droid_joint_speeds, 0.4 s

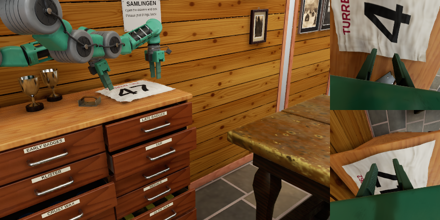R joints 34 49 23 28 136 125 162, 552 -604 992, -1 0 -100, -86 -50 1, 40. L joints -55 48 24 27 153 97 143, 411 -376 993, 14 -27 -95, -89 -46 0, 41. Torso joints 345. Base. Camera -812 -496 1309, 93 -10 -34, -13 -99 -5

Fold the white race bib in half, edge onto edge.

[-0.01, 0.04, -0.03, -0.02, 0.00, -0.03, 0.03, 0.62, 0.00, 0.03, -0.03, -0.02, 0.01, -0.02, 0.01, 0.60, 0.000, 0.000, 0.000, 0.000]
